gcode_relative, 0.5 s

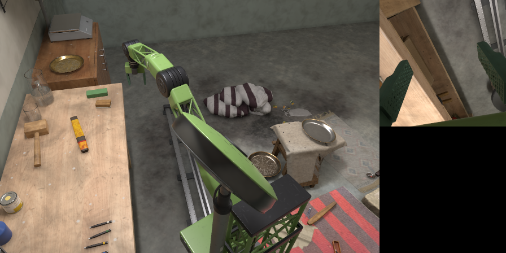R 1052 12 907, 0 -1 -100, -48 -88 1, 85. Base. Camera -436 550 2013, 61 -38 -69, -53 -85 0

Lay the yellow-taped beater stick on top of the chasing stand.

M100 (base) -32.5 12.2 14.1
